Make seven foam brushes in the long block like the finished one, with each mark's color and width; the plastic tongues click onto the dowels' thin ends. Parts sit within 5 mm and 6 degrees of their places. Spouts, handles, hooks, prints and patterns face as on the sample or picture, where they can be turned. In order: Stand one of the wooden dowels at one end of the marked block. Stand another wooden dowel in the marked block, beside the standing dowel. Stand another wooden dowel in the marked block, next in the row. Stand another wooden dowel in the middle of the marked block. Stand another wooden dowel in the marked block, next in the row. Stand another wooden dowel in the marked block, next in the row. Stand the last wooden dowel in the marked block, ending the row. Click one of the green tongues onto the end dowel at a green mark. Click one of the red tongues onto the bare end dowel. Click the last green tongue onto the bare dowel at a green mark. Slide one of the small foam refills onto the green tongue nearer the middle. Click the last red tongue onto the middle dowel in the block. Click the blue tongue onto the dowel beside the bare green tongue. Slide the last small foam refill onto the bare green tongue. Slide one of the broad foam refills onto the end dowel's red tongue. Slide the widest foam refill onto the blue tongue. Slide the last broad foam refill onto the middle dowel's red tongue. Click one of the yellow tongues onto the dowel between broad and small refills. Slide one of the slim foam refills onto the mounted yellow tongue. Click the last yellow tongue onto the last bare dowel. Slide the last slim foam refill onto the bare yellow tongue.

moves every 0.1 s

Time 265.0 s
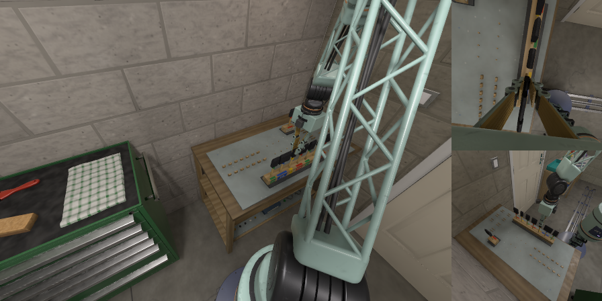C544 R594662419501600499550499413015e573476363

R500510500
hold
R500503499
R500501499
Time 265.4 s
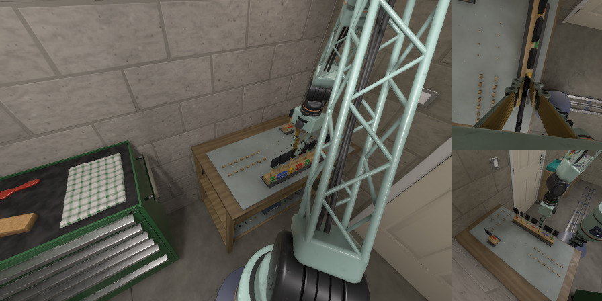C544 R594663419501600499552499415015e573476364

R500499500
hold
R500499500
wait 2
R500500500500500500520
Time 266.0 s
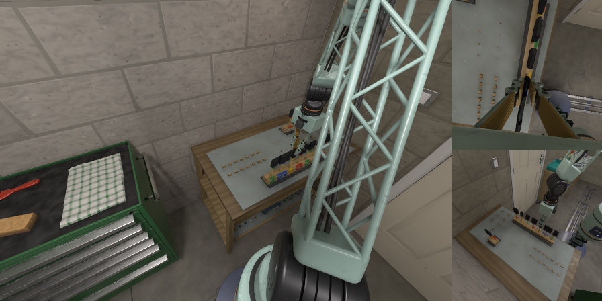C544 R594662419501600500552499414015e573476364

hold
hold
hold
hold
